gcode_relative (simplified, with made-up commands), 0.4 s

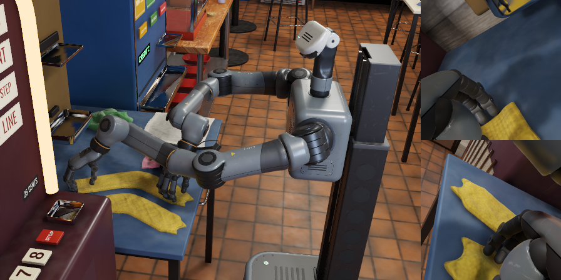R 472 180 777, 1 0 -100, 54 84 1, 38, tips 17 19 123, 26 74 125, 6 74 124, -15 74 121. L 785 162 777, 1 2 -100, -91 -41 -1, 38, tips 17 -19 123, 26 -74 125, 6 -74 124, -15 -74 121. Base. Camera 279 1497 1705, 6 -87 -48, -100 -9 3

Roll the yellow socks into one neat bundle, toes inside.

T1 G91 G1 X0.0 Y0.0 Z0.0 A0.0 B0.0 C0.0 S27.0
T1 M100 (thumb) -0.1 3.7 0.1
T1 M100 (index) -0.6 -6.3 0.0
T1 M100 (middle) 0.0 -6.3 0.0
T1 M100 (ring) 0.7 -8.4 0.0
T2 G91 G1 X-4.9 Y-2.2 Z-0.8 A0.0 B0.0 C0.0 S27.0
T2 M100 (thumb) 0.1 -4.2 -0.1
T2 M100 (index) -0.6 6.8 0.0
T2 M100 (middle) 0.0 6.5 0.0
T2 M100 (ring) 0.6 6.9 0.0
